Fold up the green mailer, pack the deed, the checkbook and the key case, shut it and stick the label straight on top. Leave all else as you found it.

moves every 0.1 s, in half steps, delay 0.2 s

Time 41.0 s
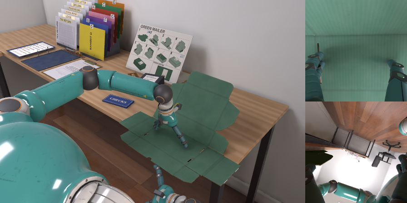C531 R484699420428529564449541424126t500402629i512598632m488598632e540661313 L514681475516597518566503425126t500584640i512417641m488417641e433618484

L498518498
hold
Lt500498501
R502496502
R510474503500500498500 L498520498t500498502m500502501
R519450508497498494500 L498522498t500497502
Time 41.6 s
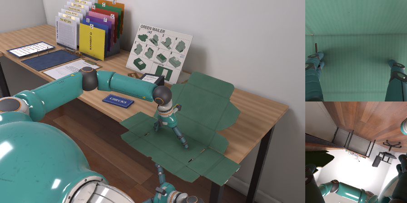C531 R485698422428529564449540424126t500402629i512598632m488598632e540661314 L515682475518597517567501425126t500585639i512417641m488416641e433618485

R532442514489496481500 Li500502501m500503502
R543444518480494468500 L498524500t500494503i500504502m500506503
R552450525477492461500t500497497 Lt500496502i500503501m500505502
R557458533476492459500t500496497 Li500501500m500504502
R562472538474494459500t500495496 Lt500497501i500499500
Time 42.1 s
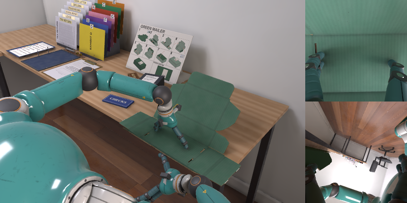C531 R491688423431542559455539419126t500404631i512598632m488598632e548646319 L515682475518597517566501425126t500585640i512419642m488415640e433619485

R566484540474496459500 Lt500496502i500499500
R564502540477496463500t500493495 Lt500494503i500501501m500506503
R555512533480496468500t500492494 Lt500493504i500503502m500507504
R516500502485498480500t500491493 Li500503501
R473484465t500493494 Lt500494503i500501500m500506503
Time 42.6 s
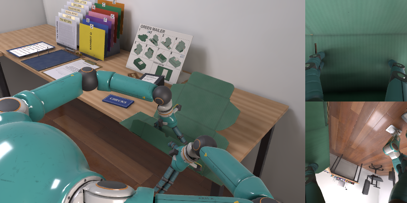C531 R505682431449575542474532409126t500406632i512598632m488598632e553629335 L515682475518597517566501425126t500585640i512420643m488415640e433619484

R450496442498502498500 Lt500495502i500499499
R448516442t500499498 Lt500496502i500497499m500504502
R467518464t500501500 Lt500497502
R488508489t500503503 Lt500494503i500501500m500506503
Rt500503503 Li500501500
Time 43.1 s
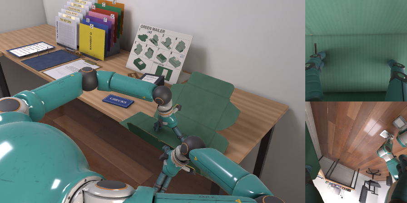C531 R498683421456582537477529407126t500398626i512598632m488598632e554625333 L515682475518597517566501425126t500585640i512420643m488415640e433619484

R500502502 Lt500496503m500505503
Lt500495503
Rt500501501i500499501m500499501 Lt500494503
R520488481494490489500t500509507i500490506m500490506 Lt500495502
R548466451488474471500t500512510i500488508m500487508 Lt500496502i500499500m500504502
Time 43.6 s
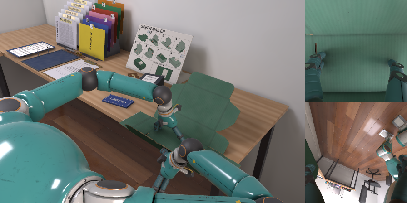C531 R498684421456582537477529407126t500402629i512598632m488598632e554625332 L515682475518597517566501425126t500585640i512421643m488415641e433619485

R574458434483464460500t500512509i500489507m500489507e499436474 L496524501t500497502i500498500m500504502
R588472434480462458500t500502502i500499500m500499500e497446476
R599484440478460459500t500508504i500495503m500495503e496460486
R601488444478460457500t500503502m500497502 Lt500498501i500500499m500503501
R602492462483466460500t500506503i500494503m500495502 Li500499499
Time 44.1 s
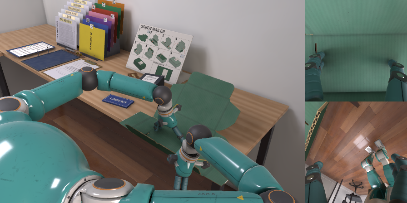C531 R514677406475595516509519402126t500413638i512587638m488586639e553614328 L515682475518597517566501425126t500585640i512419643m488416641e433618484

R605502484486474470500t500514506i500488505m500489505 Lm500502501
R593506520489482481500t500501501i500499501m500500501
R570506555495492491500t500505502i500496502m500496502 Lt500495503i500502501m500504503
R540502575t500491496i500505498m500505498 Lt500494503m500505503
R513500581t500491496m500503499
